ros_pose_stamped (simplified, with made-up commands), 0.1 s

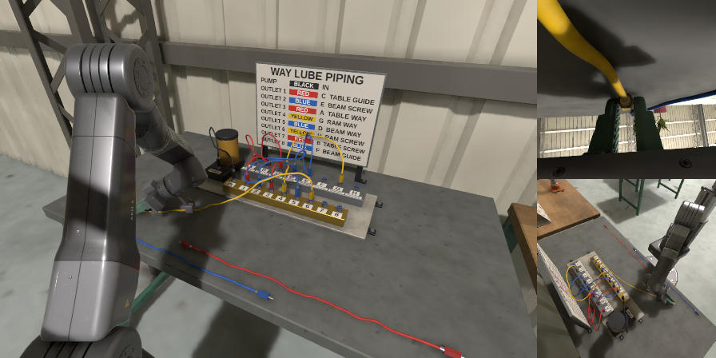R 422 383 817, -41 72 -56, -87 -50 0, 13. Base. Camera 27 -307 1356, 74 42 -53, 49 -87 0
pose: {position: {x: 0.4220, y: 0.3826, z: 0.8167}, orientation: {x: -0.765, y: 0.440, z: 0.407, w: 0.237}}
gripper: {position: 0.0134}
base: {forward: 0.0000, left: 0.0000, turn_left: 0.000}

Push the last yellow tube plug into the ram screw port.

pose: {position: {x: 0.4254, y: 0.3776, z: 0.8337}, orientation: {x: -0.766, y: 0.440, z: 0.405, w: 0.237}}
gripper: {position: 0.0004}
base: {forward: 0.0001, left: 0.0000, turn_left: 0.000}
